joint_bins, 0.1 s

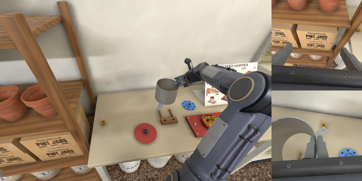R joints 44 14 7 85 18 37 124, 520 -525 1090, 68 0 -73, 0 -100 0, 5. L joints 34 -31 -9 130 41 44 91, 329 341 1137, 80 -17 -57, -23 -97 -4, 110. Torso joints 524. Base. Camera 49 -36 1548, 70 -31 -64, -41 -91 0

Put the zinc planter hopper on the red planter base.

132 120 123 135 130 124 132 0 128 128 128 128 128 128 128 255 128 128 128 128
